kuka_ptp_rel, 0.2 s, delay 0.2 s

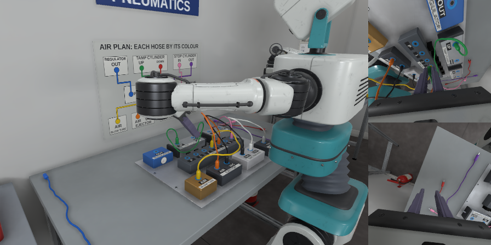R joints 90 79 -74 103 -87 105 11, 401 -438 172, 1 -1 -100, -24 97 -1, 36. L joints 94 61 -98 102 -52 73 107, 404 173 120, -20 -58 -79, 96 -28 -3, 13. Torso joints 375. Base. Camera -167 799 462, 67 -66 -33, -70 -71 1

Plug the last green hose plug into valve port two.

L: PTP_REL {A1 -1.78, A2 -0.19, A3 -0.56, A4 -0.18, A5 -0.24, A6 -1.83, A7 -0.95}
L: GRIP(0.0)
